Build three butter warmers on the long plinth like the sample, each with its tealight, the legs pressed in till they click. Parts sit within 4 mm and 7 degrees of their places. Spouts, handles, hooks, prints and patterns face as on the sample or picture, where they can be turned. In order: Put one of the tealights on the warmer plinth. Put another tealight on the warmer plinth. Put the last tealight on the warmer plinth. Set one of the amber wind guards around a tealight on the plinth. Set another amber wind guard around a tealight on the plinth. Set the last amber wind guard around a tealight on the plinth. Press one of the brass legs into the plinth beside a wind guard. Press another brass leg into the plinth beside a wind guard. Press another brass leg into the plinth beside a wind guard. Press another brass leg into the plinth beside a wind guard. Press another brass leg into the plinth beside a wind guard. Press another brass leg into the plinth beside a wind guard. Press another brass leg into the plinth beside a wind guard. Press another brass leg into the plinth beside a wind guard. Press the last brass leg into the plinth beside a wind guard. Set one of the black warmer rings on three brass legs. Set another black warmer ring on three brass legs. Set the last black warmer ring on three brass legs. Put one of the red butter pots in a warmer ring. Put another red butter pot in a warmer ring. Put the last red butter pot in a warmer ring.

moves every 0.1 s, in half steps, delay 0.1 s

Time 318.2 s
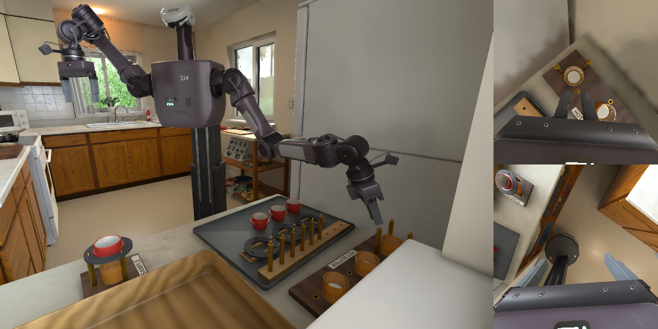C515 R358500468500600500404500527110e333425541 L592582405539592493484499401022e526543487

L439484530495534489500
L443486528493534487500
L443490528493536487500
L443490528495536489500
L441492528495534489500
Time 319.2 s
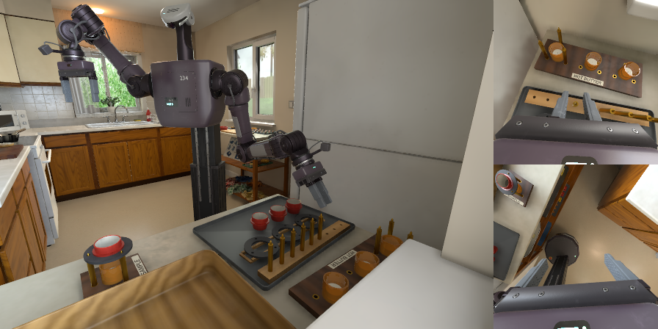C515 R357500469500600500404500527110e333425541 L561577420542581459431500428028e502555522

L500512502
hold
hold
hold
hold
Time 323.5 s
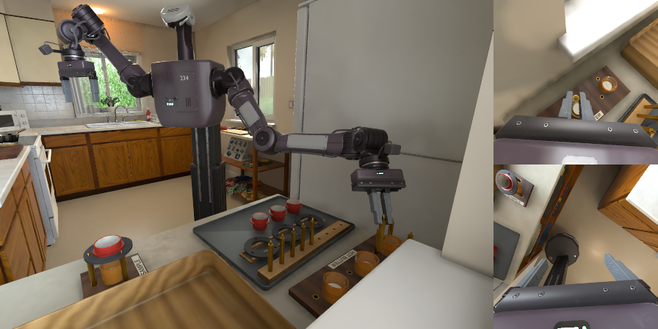C515 R358500469500600500404500527110e333425541 L583572377493581442401501512012e525532467

L508554490500504498500
L505554497500502500500
L500542502
L498522502
L497508503
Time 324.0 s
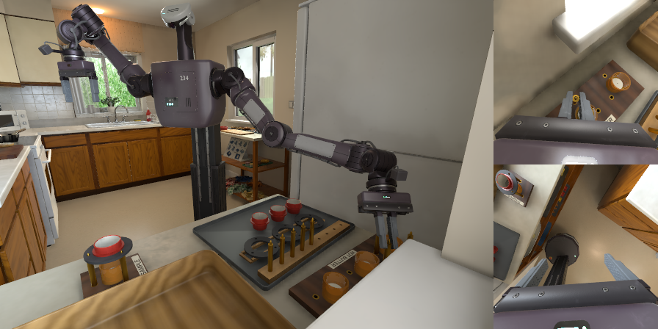C515 R358500469500600500404500527110e333425541 L585586374491581442401501516012e530530468

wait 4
L497496503
hold
L497496503
hold
hold
hold
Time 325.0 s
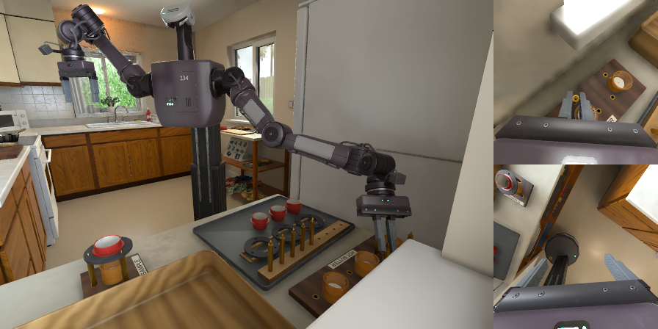C515 R358500469500600500404500527110e333425541 L584587374492581442401501516012e529530468

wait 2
L498502502
L498508502500500498500
L498512502
L497514503
L499512504
L499510504
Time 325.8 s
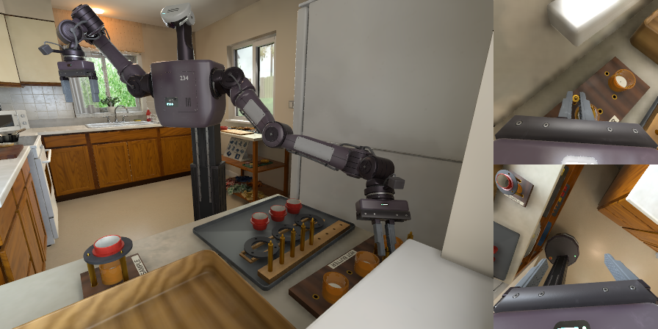C515 R358500469500600500404500527110e333425541 L584590374492581442401502516012e530530469

L498504502
hold
hold
hold
L498510502
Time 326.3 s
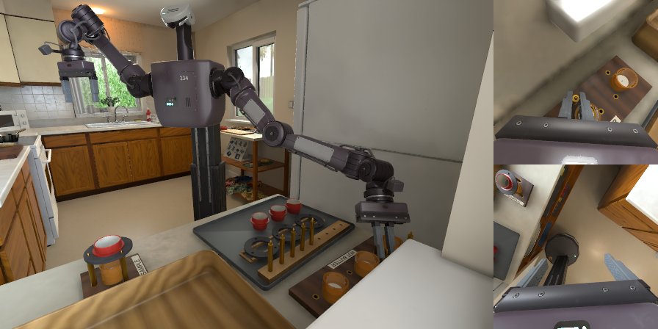C515 R358500469500600500404500527110e333425541 L584591374492581442401502516012e530529469

L498518502
L498524500
L498532500
hold
hold
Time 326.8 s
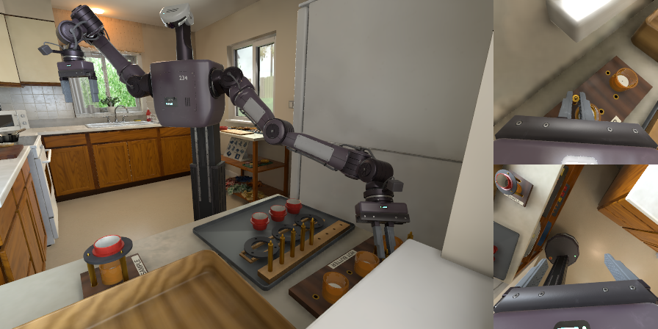C515 R357500470500600500404500527110e333425541 L585591374492580441401502516012e532528468

hold
hold
L496522501
L497512503
L497502503
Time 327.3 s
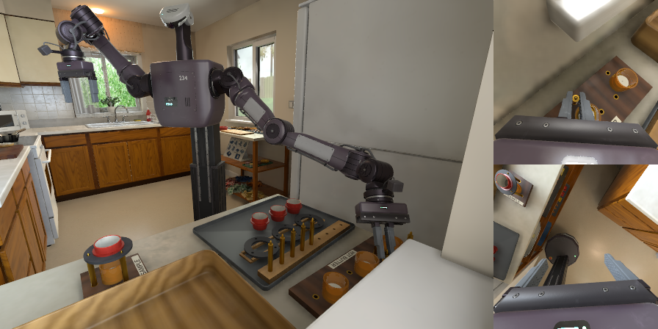C515 R357500469500600500404500527110e333425541 L585591374492580440401502515012e532528468

L497494503
hold
L499492504
hold
hold
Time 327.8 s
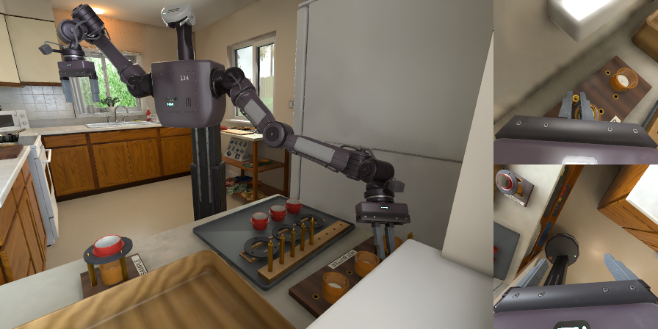C515 R358499468500600500404500527110e333425541 L585591374492581442401501515012e530530469

L498496502
L498498502500500498515
hold
hold
hold
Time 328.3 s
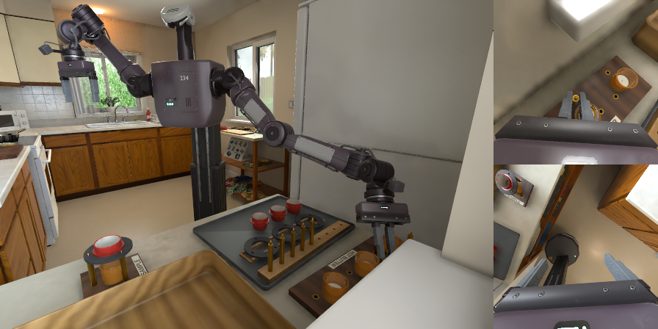C515 R358500469500600500404500527110e333425541 L585591374492581442401501515012e531529469

hold
hold
L497496505
L497486505
L497472505
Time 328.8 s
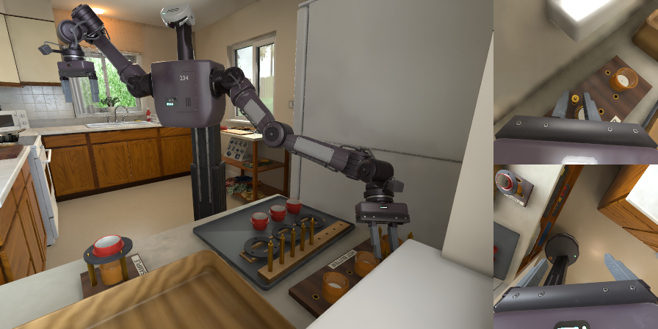C515 R358500469500600500404500527110e333425541 L584591374492581442401502516027e530530469

L492458510500498500500
L482452519500494500500
L472454529502486502500
L463460537504480501500
L459468546505474503500
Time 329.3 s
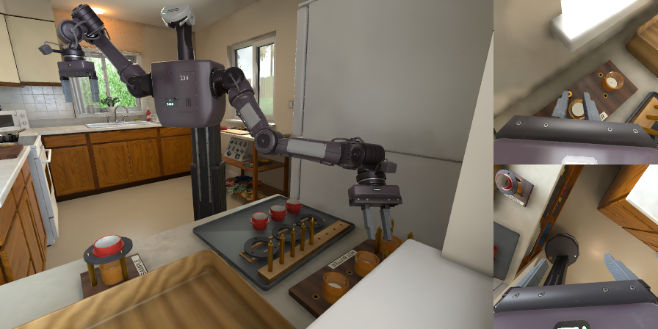C515 R358500469500600500404500527110e333425541 L579579380498582443400501505027e519539471

L456476551505468503500
L455482553505464503500
L454486552505462503500
L456488551505462503500
L456492551505464503500
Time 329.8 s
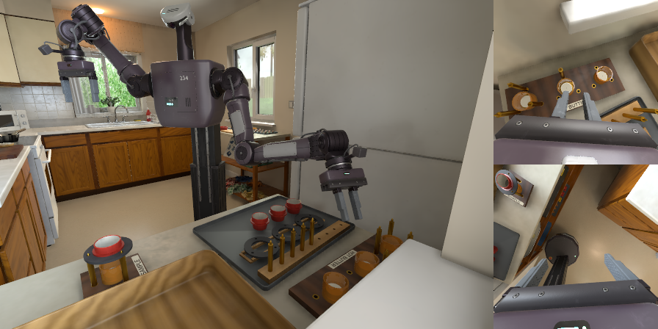C515 R358500469500600500404500527110e333425541 L567574394515585449404500471027e501551483

L456494551507464503500
L455496553507464503500
L453502554505466503500
L454508552505470503500
L463516543503478503500
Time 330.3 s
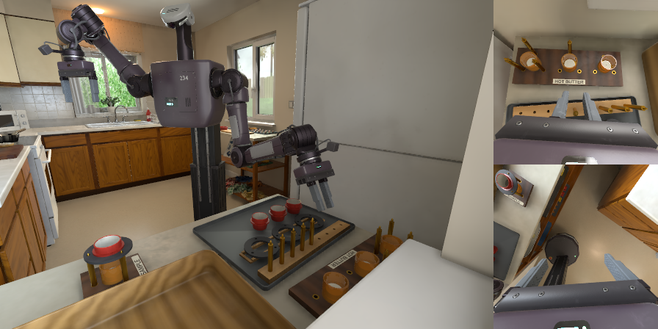C515 R358500469500600500404500527110e333425541 L555574408528588461419500441027e499556504

L473526533502486502500
L486526518
L497522507
L500512502
hold
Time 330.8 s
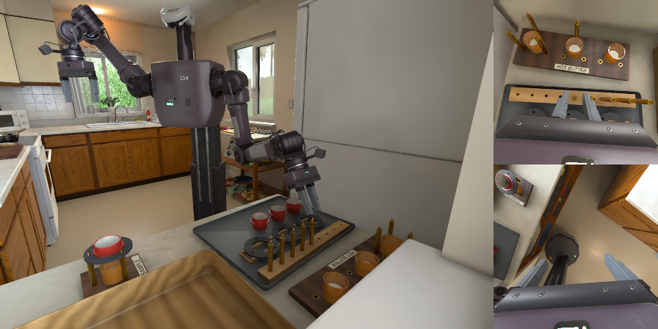C515 R358500469500600500404500527110e333425541 L551580412530588464423500436027e501556512

hold
hold
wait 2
L502500502
hold
hold
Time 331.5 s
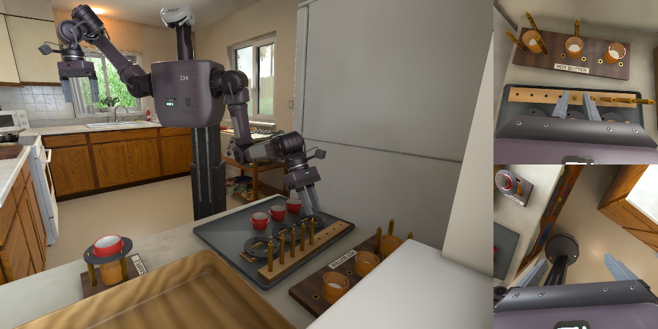C515 R358500469500600500404500527110e333425541 L551580413530588464423500437027e501556512

hold
L500508500
L500520500500498500500
L500534502
L501542504500500500473
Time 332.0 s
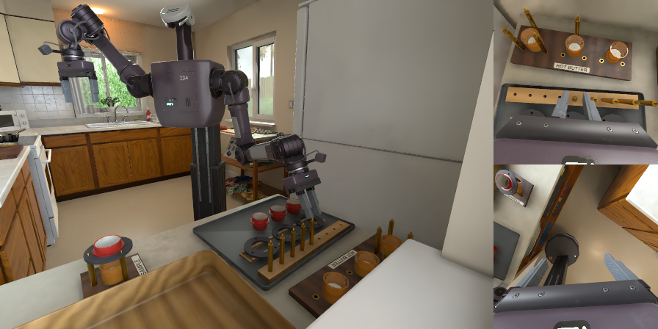C515 R357500469500600500404500527110e333425541 L551585412530588464423500436027e503556514

L500532502
L498520502
L498508502
hold
hold
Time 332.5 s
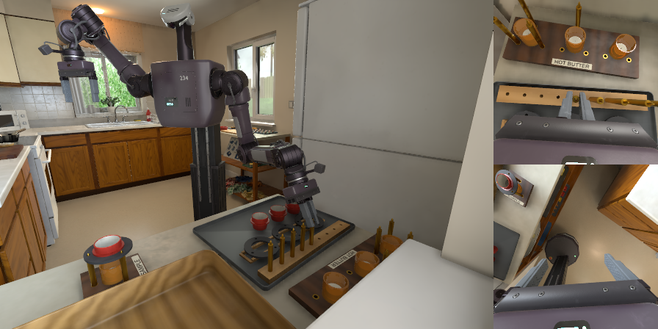C515 R358500469500600500404500527110e333425541 L551590412530588464423500436011e504556516

hold
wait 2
L500488502
L502476502
L507468496
L518464490
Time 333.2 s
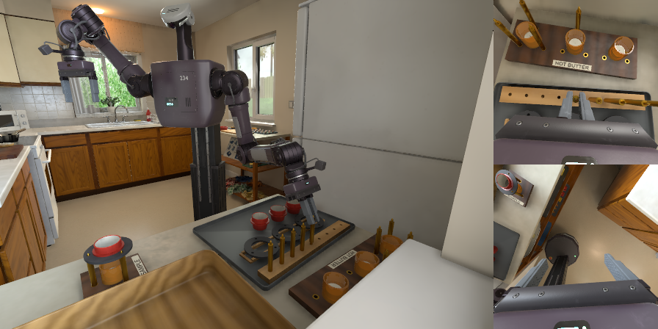C515 R358500469500600500404500527110e333425541 L552586412530588464423500436011e503556514

L542464478
L562466465500502500500
L573470459
L578474455
L575482458500502498500
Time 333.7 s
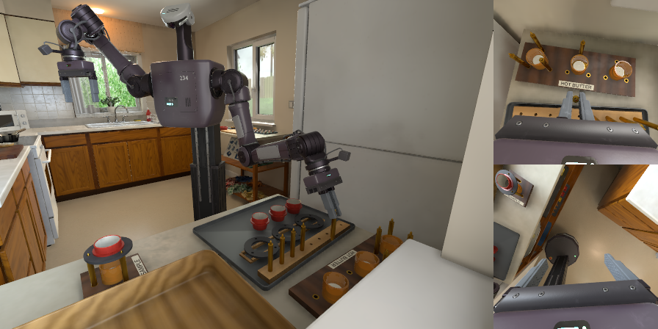C515 R358500468500600500404500527110e333425541 L569578402529588464422500437011e508553496

L566490464
L553502471
L540514478
L526528486
L515534493
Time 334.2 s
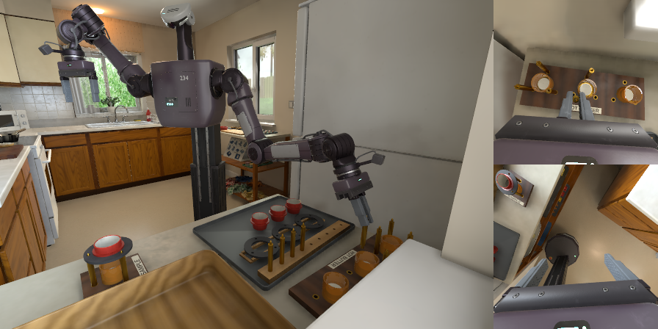C515 R358500469500600500404500527110e333425541 L583582393530588464422501438011e517548487

L508528498
L500518502
L498508502
L497500503500502500500
hold
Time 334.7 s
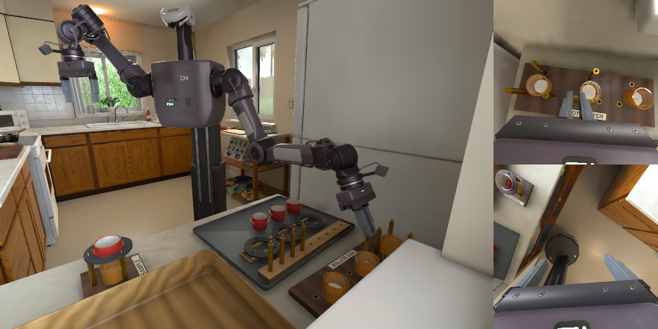C515 R358500469500600500404500527110e333425541 L584587393530588463422501438011e518548488

hold
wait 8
L497504505
L497510505
L498514502500500498500
L498514502
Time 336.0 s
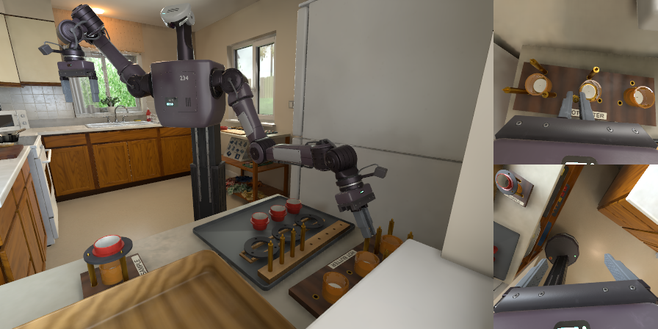C515 R358500469500600500404500527110e333425541 L584588393529588463421501438011e518548488

L498512502
L498510502
hold
hold
hold
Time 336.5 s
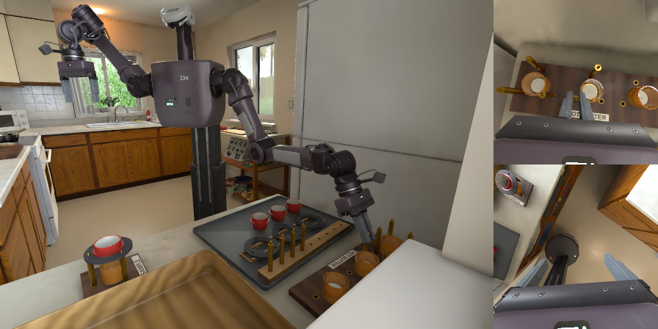C515 R358500469500600500404500527110e333425541 L584591393530588463421501438011e519548489

L500510502
L500518502
L498526502
L500532502502500502500
L500532502
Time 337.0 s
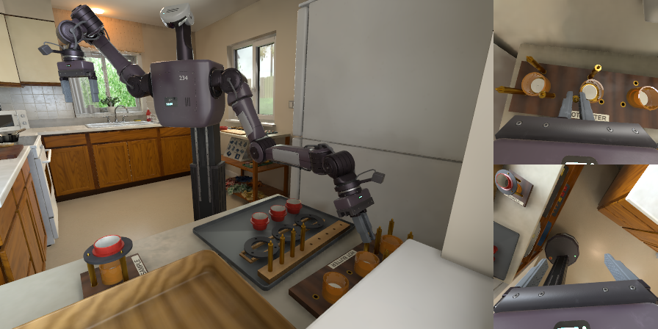C515 R357500469500600500404500527110e333425541 L584591393531587462422501438011e519548489

hold
hold
L498520502
L498512502
L497502503
L497494503
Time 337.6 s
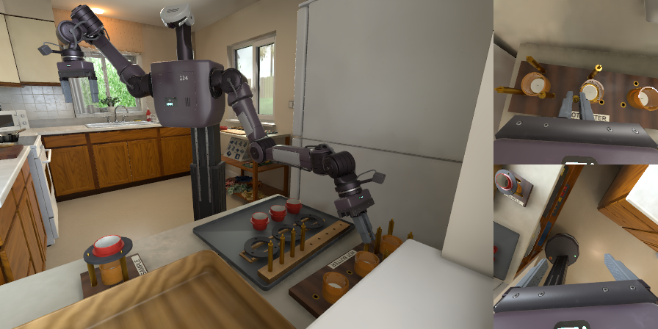C515 R357500469500600500404500527110e333425541 L584592393531587462422500438011e519548489

hold
L497492503
hold
hold
L497496503
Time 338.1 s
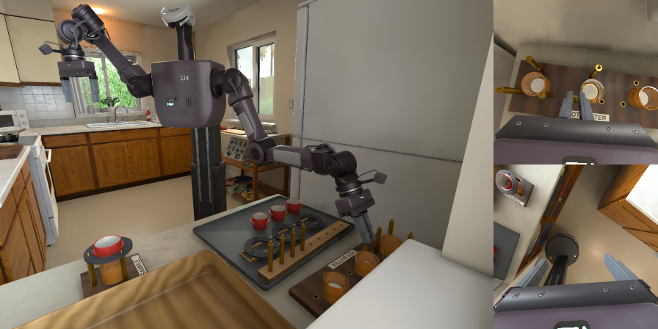C515 R358499468500600500404500527110e333425541 L584592393530588463422501438011e518548489

L497498503502500500515
hold
hold
hold
hold
hold
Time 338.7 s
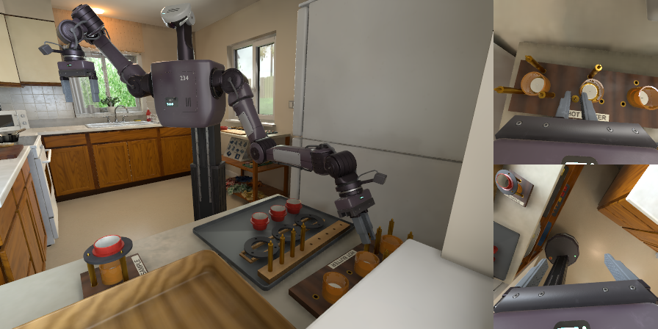C515 R358500469500600500404500527110e333425541 L583592393530588464422501438026e519548489

L501496504
L501488504
L498476502
L491460504
L481450506
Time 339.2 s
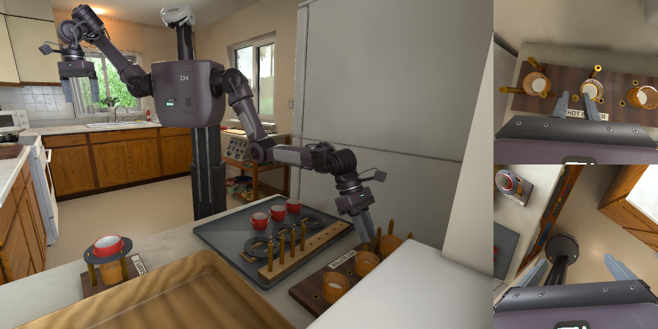C515 R358499469500600500404500527110e333425541 L583588393530588464422501438026e518548488

L467454510
L454462515502498502500
L437470521503496503500
L423476524503496505500
L412486528506496507500
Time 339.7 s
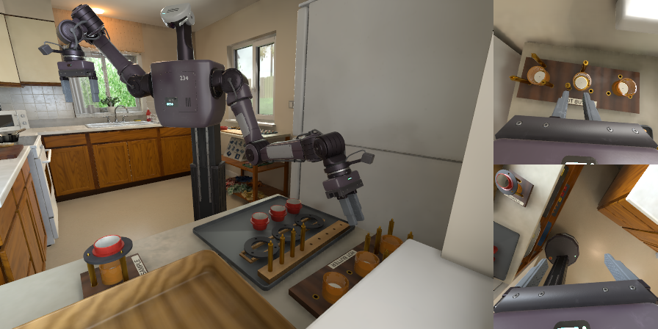C515 R358500469500600500404500527110e333425541 L573578396529589465423501437026e513551490

L408492529506496507500
L410496529505496505500
L418502527505496505500
L437508521503496503500
L456514514503498503500
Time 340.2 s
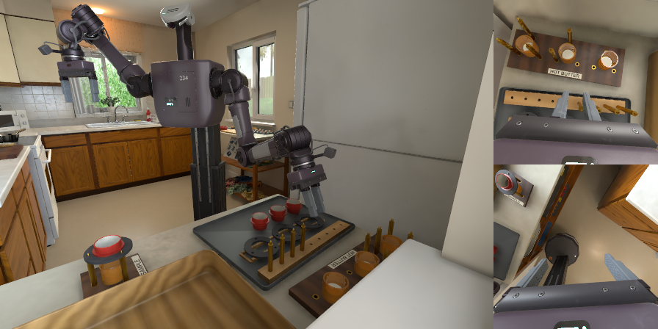C515 R357500469500600500404500527110e333425541 L549576403526592471425500434026e504555499

L477518507
L493516504500500500500
L500510502
hold
hold
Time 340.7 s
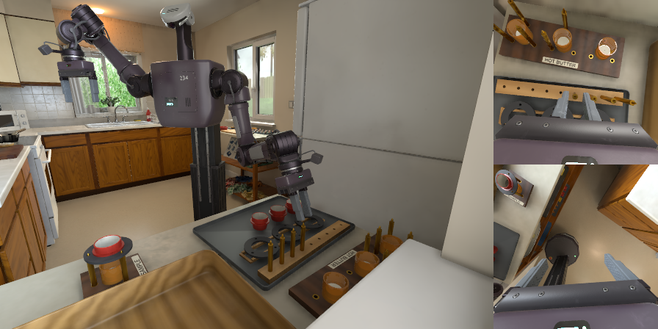C515 R358500469500600500404500527110e333425541 L543581405526593472426500433026e504556503

hold
hold
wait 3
L500508502
L500520502
L500534502
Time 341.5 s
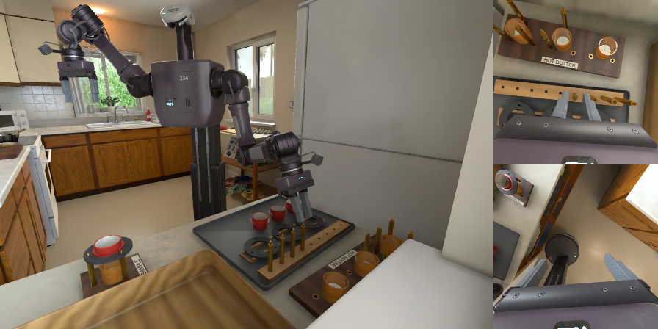C515 R358500469500600500404500527110e333425541 L543583405525593472426500433026e504556504

L500542502500500500473
L500534502
L500520502
hold
hold
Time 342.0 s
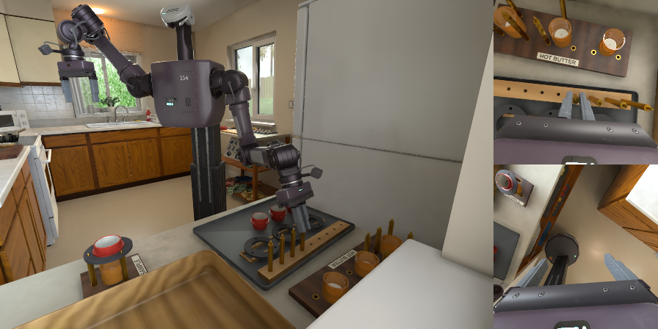C515 R358500469500600500404500527110e333425541 L543590405526593472426500433012e505555506

hold
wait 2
L498492502
L500482502
L507470496
L516466488
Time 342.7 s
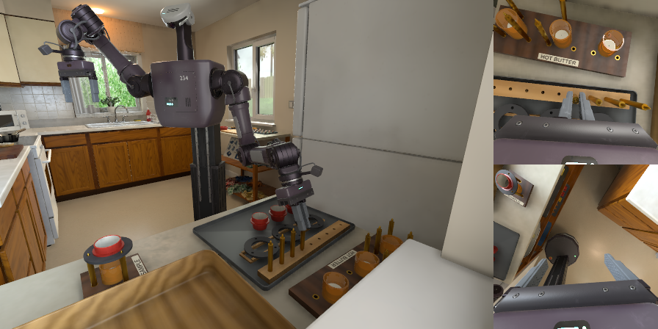C515 R358500469500600500404500527110e333425541 L544587404525593472426500433011e505555504

L533470472
L549478456
L564486446498498500500
L571490441
L567494444500498498500
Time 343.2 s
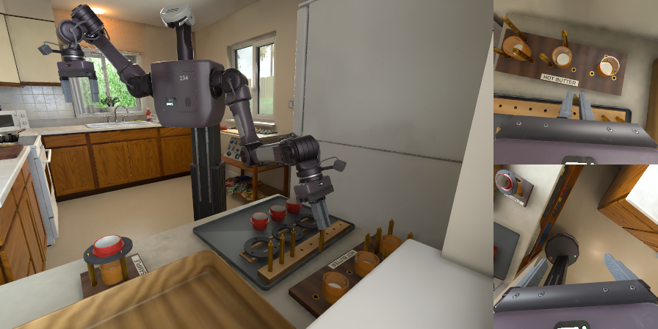C515 R358500468500600500404500527110e333425541 L558582391525593472426500432011e511551488

L559498452
L545506463
L529512475
L514514489
L504512499
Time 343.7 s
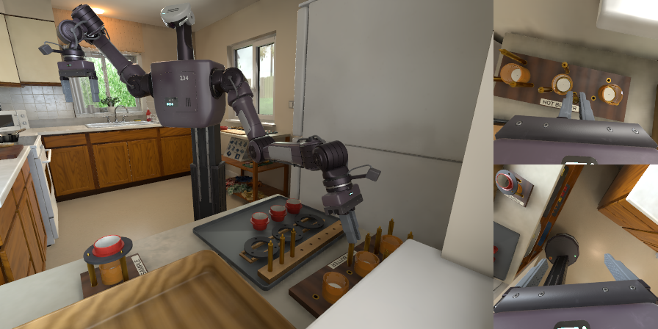C515 R358500468500600500404500527110e333425541 L569585382526593473427500432011e517544479

L498508502
hold
hold
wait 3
L497496505
hold
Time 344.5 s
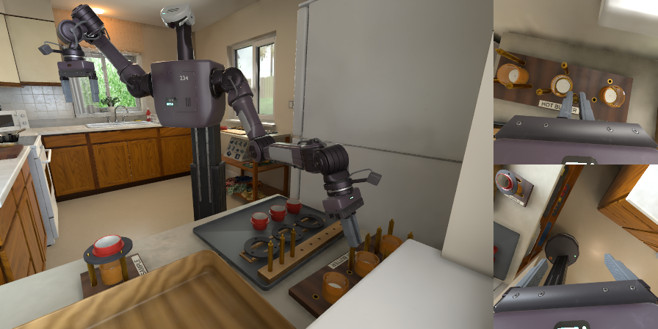C515 R358500469500600500404500527110e333425541 L569586382526592472427500432011e517544479

L497496503
hold
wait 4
L498502502
L500510502
L500514502
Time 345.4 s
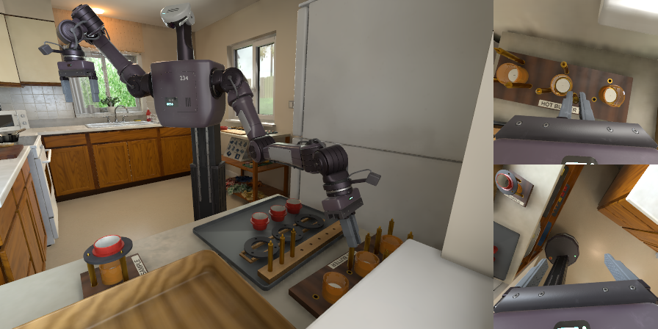C515 R358500469500600500404500527110e333425541 L569587382526593472427500432011e517545479

L498514502e509496502
L499512504
L499508504
L498504502
hold
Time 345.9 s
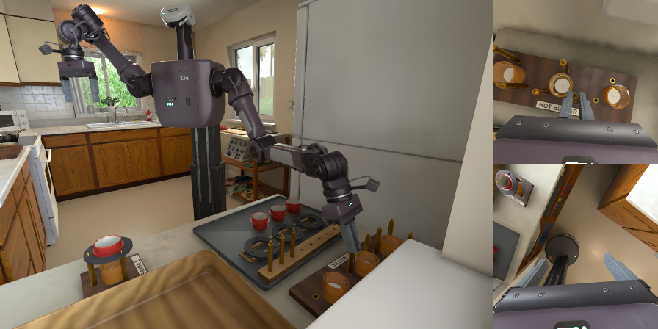C515 R358500469500600500404500527110e333425541 L569591382526592472427500432011e518544480

hold
hold
L498510502
L498518502
L498524502
L498530500
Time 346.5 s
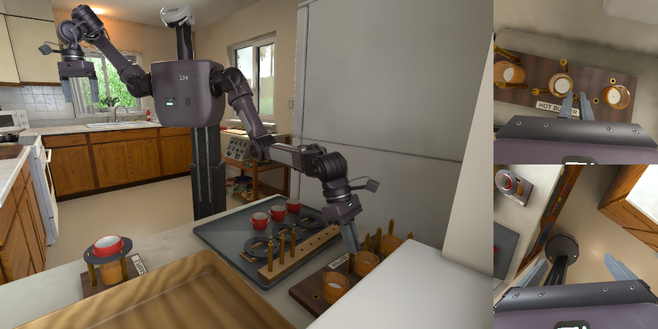C515 R357500469500600500404500527110e333424541 L569591382527592472427500432011e519544480

hold
L498530502
hold
hold
L498520502
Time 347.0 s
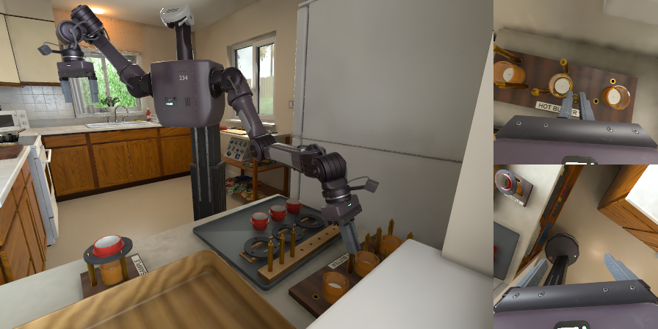C515 R357500469500600500404500527110e333424541 L569591382527592471427500431011e519544480

L498510502
L498502502
L498494502
L498492502
hold
